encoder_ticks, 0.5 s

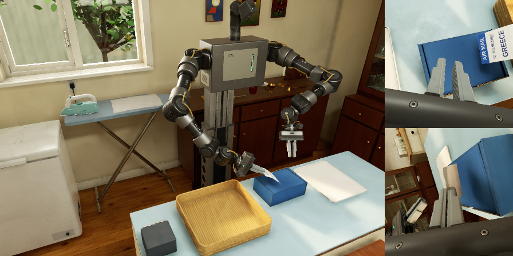R joints 68 36 -120 81 15 15 -27, 586 -113 992, 33 84 -43, -6 -43 -90, 0. L joints 74 26 -106 107 -39 -50 -54, 558 81 1020, 59 -26 -77, -40 -92 0, 12. Torso joints 938. Base. Camera 1467 -809 1795, -83 32 -47, 37 93 -1
2820,2456,681,2973,2218,2217,1743,0,2894,2338,840,3264,1608,1479,1438,12,938,0,0,2048

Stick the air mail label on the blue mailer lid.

2815,2308,691,2864,2177,2273,1749,0,2895,2337,841,3265,1604,1479,1441,12,937,0,0,2048
